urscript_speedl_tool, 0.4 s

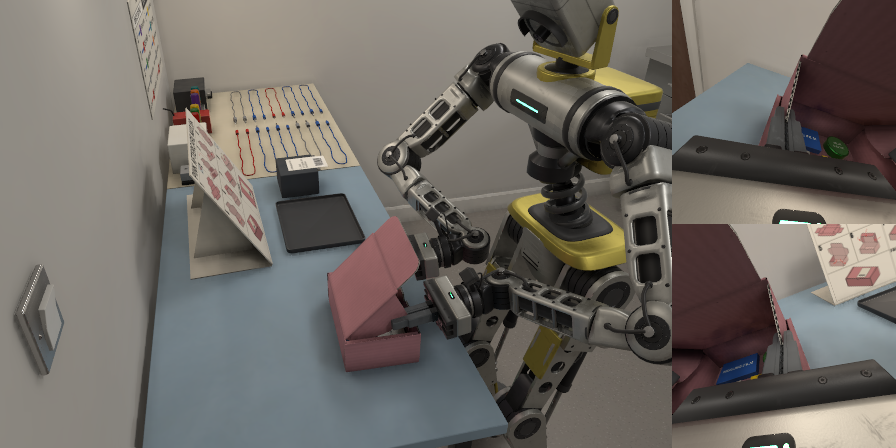R 62 696 965, -99 14 -8, -7 9 99, 2. L 89 696 787, -96 14 -23, -24 -9 97, 2. Base. Camera 789, -2 52 85, 100 3 0

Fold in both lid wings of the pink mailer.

speedl(in_tool([0.000, 0.000, 0.000, 0.00, 0.00, 0.00]), a=5) # right
rq_move(255) # right
speedl(in_tool([0.001, -0.006, -0.008, 0.00, -0.01, 0.01]), a=5) # left
rq_move(213) # left
set_base([0.000, 0.000, 0.000])
